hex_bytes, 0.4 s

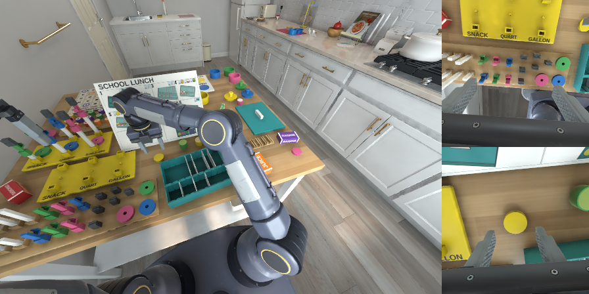R -282 474 406, 1 100 0, 95 -1 32, 58. L -466 246 218, 0 100 0, 95 0 32, 110. Base. Head -19 49. Camera 543, 0 75 66, 100 0 0

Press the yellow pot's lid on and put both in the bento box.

7F380B94281880780179C800800800800800800000800800800800800
